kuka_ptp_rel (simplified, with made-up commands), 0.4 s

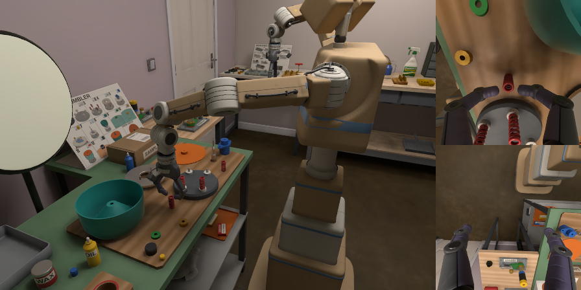R joints -23 137 37 121 -69 38 63, 317 -350 1156, 0 0 -100, 0 100 0, 126, tips 0 -74 146, 0 74 147. L joints 93 36 -124 54 -64 20 -75, 468 443 906, 0 0 -100, 99 -12 0, 29, tips 0 23 130, 0 -22 130. Torso joints 576. Base. Camera 5 1092 1495, 36 -82 -45, -92 -39 -1

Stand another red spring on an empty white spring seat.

R: PTP_REL {A1 0.04, A2 -0.03, A3 0.00, A4 0.06, A5 -0.01, A6 -0.01, A7 0.02}
L: PTP_REL {A1 -2.84, A2 -1.01, A3 -0.17, A4 -2.35, A5 2.22, A6 0.13, A7 -0.20}
L: GRIP(19.8)
L: SET_thumb({thumb_x 0.0, thumb_y -5.0, thumb_z -0.5})
L: SET_index({index_x 0.0, index_y 4.1, index_z 0.1})
